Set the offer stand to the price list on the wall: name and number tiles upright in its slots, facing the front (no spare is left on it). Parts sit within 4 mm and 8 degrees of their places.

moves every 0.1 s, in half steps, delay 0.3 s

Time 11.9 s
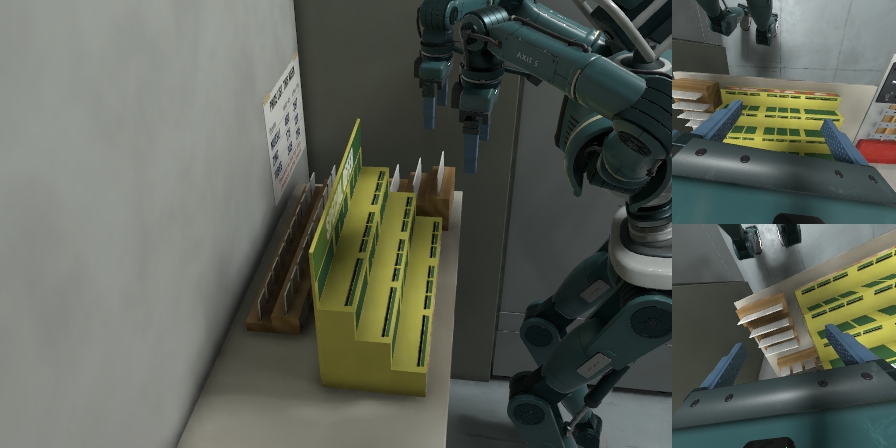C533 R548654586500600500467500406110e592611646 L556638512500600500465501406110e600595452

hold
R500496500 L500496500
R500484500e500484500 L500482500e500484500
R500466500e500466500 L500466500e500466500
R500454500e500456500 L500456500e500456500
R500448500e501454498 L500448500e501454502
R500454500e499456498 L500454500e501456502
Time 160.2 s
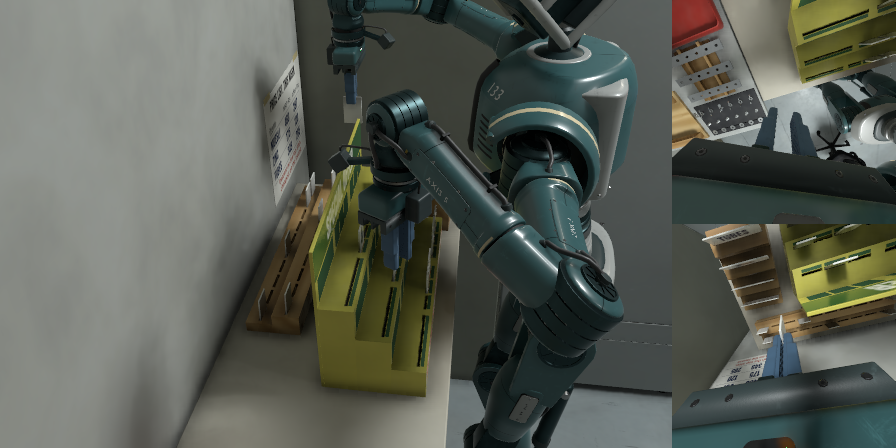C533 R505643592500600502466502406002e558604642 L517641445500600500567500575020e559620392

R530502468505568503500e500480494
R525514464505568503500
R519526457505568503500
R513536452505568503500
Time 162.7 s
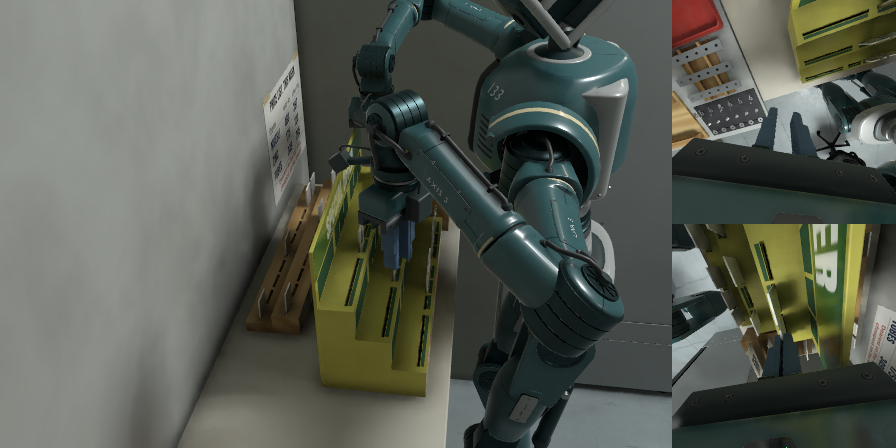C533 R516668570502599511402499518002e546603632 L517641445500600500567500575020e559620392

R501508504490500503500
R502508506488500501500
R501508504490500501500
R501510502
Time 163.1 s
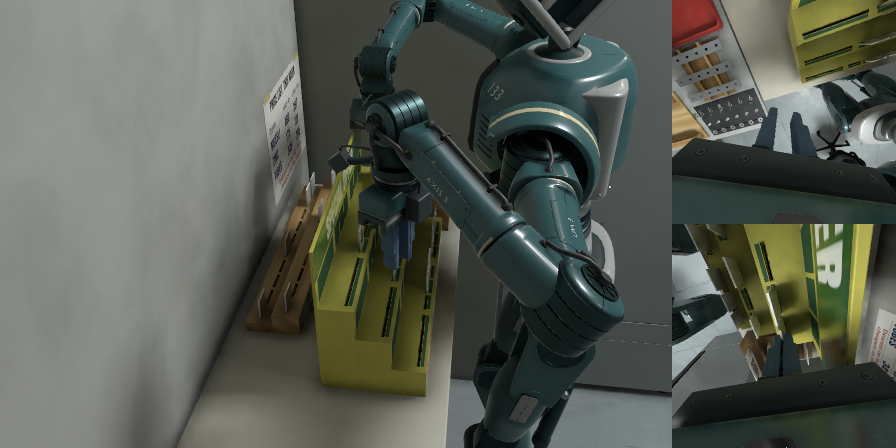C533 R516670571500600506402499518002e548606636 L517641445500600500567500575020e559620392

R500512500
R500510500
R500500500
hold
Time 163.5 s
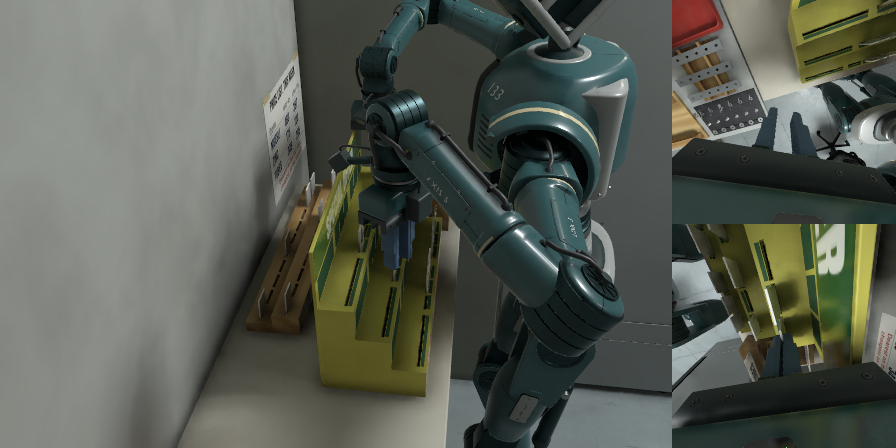C533 R516671571499600501402499518002e550608638 L517641445500600500567500575020e559620392

hold
hold
hold
hold
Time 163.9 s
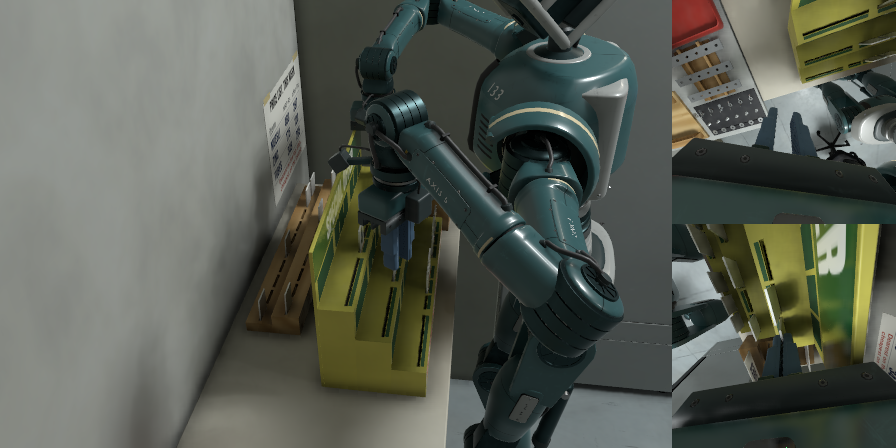C533 R516671571499600501402499518002e550608638 L517641445500600500567500575020e559620392

R500500500500500500518
hold
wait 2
R500496500
R500476500
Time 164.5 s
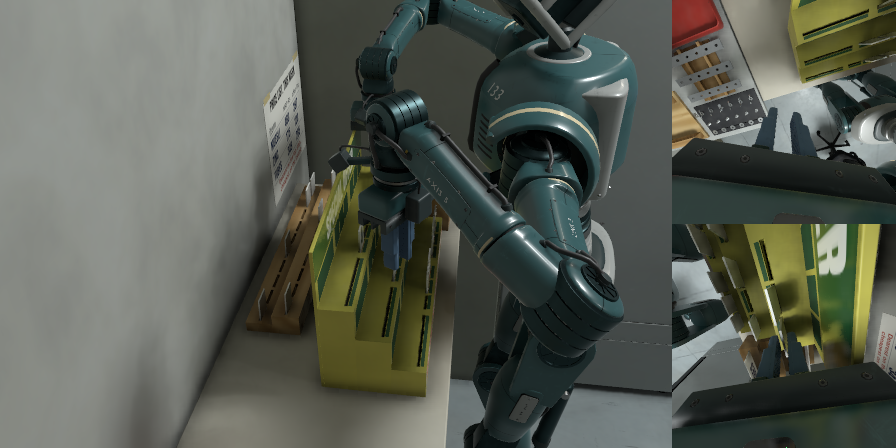C533 R516671571499600501402499518020e550608638 L517641445500600500567500575020e559620392

R503450503
R513420515
R515400531500496500500
R490404553499494498500
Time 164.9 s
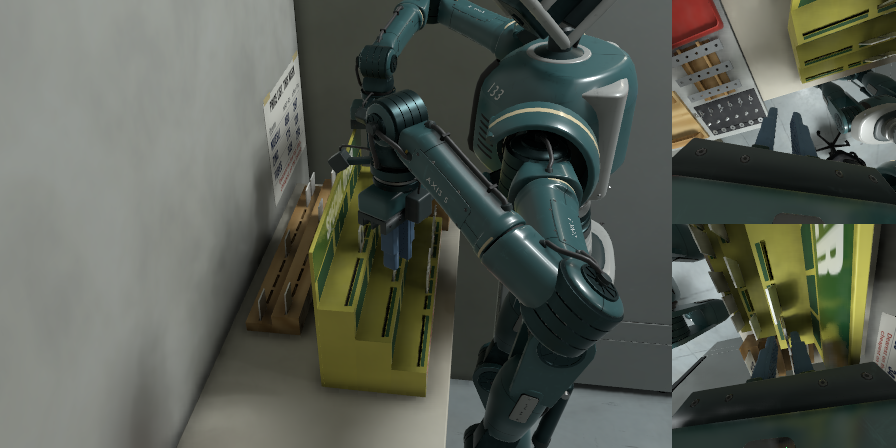C533 R516668571499600501402499518020e551605638 L517641445500600500567500575020e559620392

R458426572499492498500
R429474579499492498500
R415526579499494498500e497520505
R419568573500498500500
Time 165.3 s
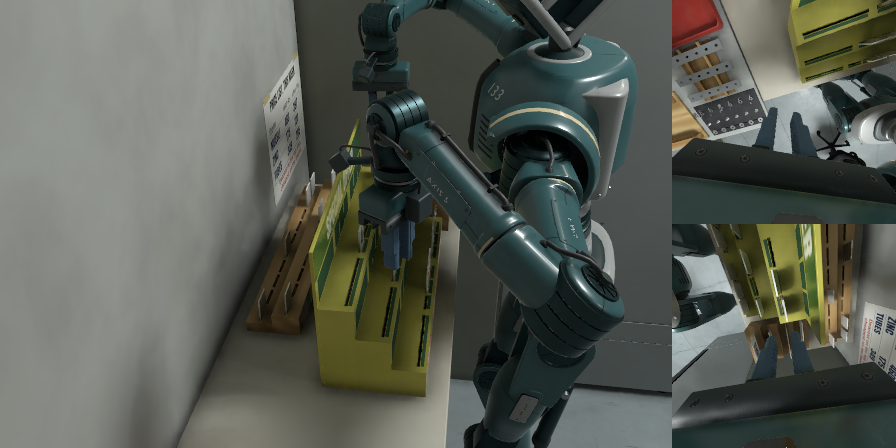C533 R516648580499600501401499515020e560600642 L517641445500600500567500575020e559620392

R429592564501502502500
R441606561502504501500
R449612561502506501500
R460614564501506502500e492546502
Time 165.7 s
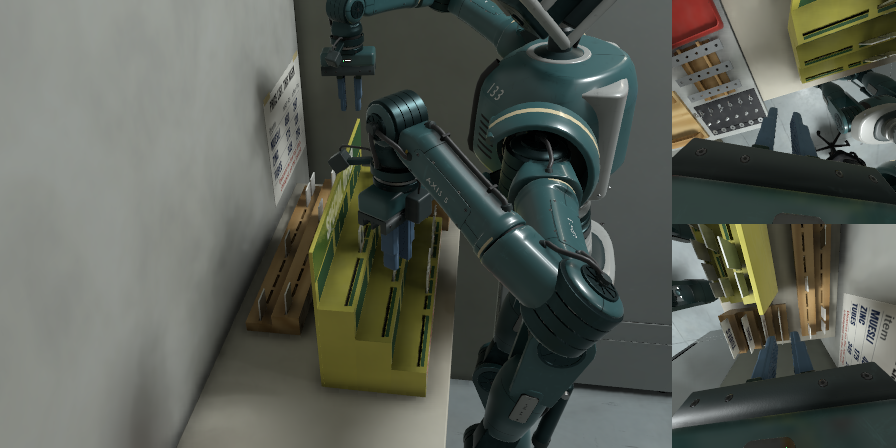C533 R499655596500600500401501512020e558607643 L517641445500600500567500575020e559620392

R473616566501504502500e499544504
R490614565501504502500e504548507
R501608562501504502500e513546509
R507586546502504501500
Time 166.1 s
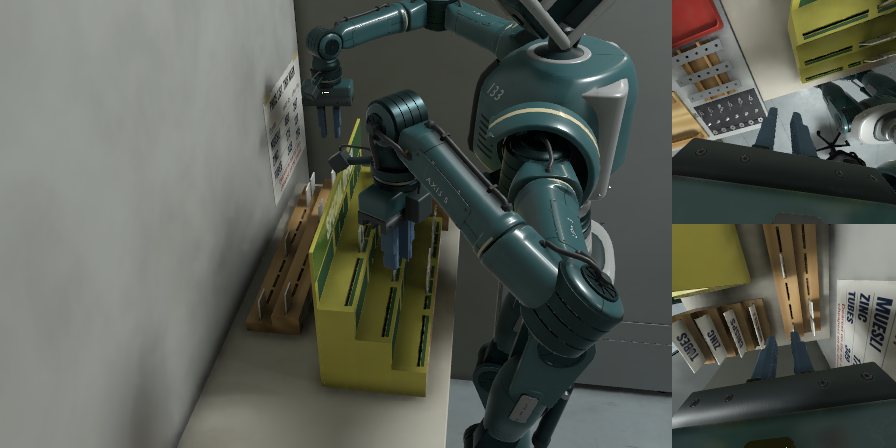C533 R488678610501600500401501516020e556617644 L517641445500600500567500575020e559620392

R509560524
R505534509500502500500
R503514503
R500504500
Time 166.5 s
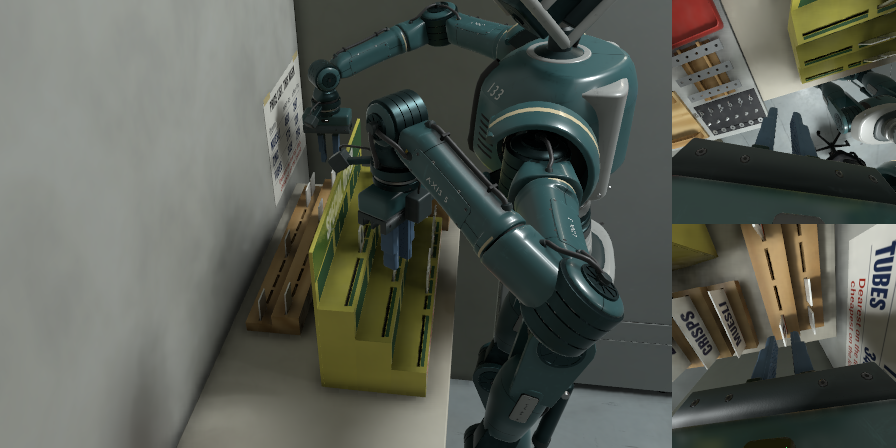C533 R488699622500600500402500518020e558625645 L517641445500600500567500575020e559620392

hold
hold
R500500500
hold
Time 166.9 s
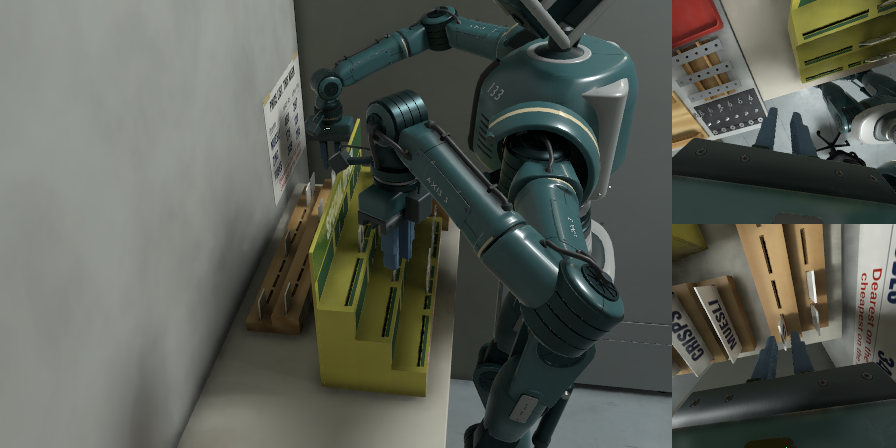C533 R489702623500600500402500519020e558626645 L517641445500600500567500575020e559620392

hold
R500512500501498502500
R500522500
R502520499
R500512500500500500480
hold
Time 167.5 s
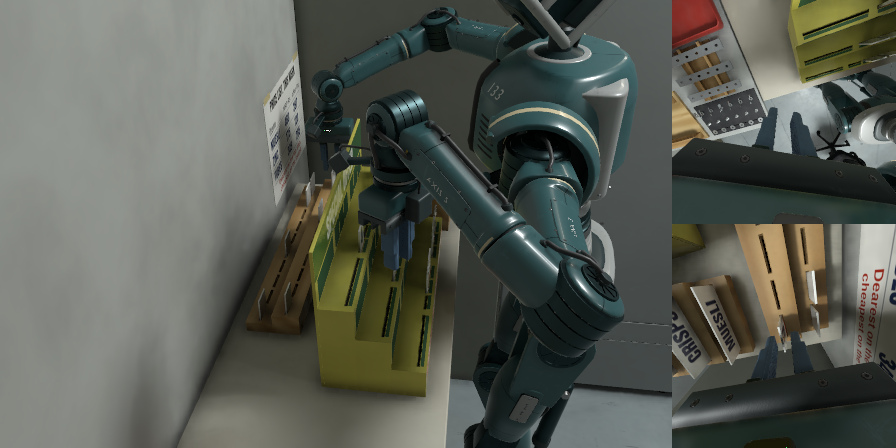C533 R489704623500600500402500518020e558627645 L517641445500600500567500575020e559620392

hold
hold
hold
hold
